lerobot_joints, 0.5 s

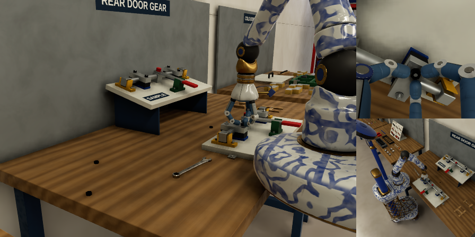R joints 52 24 21 128 -16 31 -109, 360 -192 71, 0 0 -100, -2 100 0, 19, tips 0 -17 133, 15 8 133, -15 9 133. Torso joints 579. Base. Camera -4 796 376, 52 -81 -26, -84 -54 0
{"j1.pos": 51.7, "j2.pos": 24.1, "j3.pos": 21.4, "j4.pos": 127.6, "j5.pos": -16.3, "j6.pos": 30.8, "j7.pos": -108.8, "grip.pos": 13, "thumb_x.pos": 0.0, "thumb_y.pos": -17.2, "thumb_z.pos": 132.5, "index_x.pos": 15.0, "index_y.pos": 8.5, "index_z.pos": 132.6, "middle_x.pos": -15.0, "middle_y.pos": 8.6, "middle_z.pos": 132.9, "t1.pos": 578.8, "forward.pos": 0.0, "left.pos": 0.0, "turn_left.pos": 0.0}

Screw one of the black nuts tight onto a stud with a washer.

{"j1.pos": 65.0, "j2.pos": 27.6, "j3.pos": 37.4, "j4.pos": 127.4, "j5.pos": -30.0, "j6.pos": 33.7, "j7.pos": -158.1, "grip.pos": 13, "thumb_x.pos": 0.0, "thumb_y.pos": -16.9, "thumb_z.pos": 132.4, "index_x.pos": 15.0, "index_y.pos": 8.9, "index_z.pos": 133.2, "middle_x.pos": -14.7, "middle_y.pos": 8.7, "middle_z.pos": 132.5, "t1.pos": 578.3, "forward.pos": 0.0, "left.pos": 0.0, "turn_left.pos": 0.0}
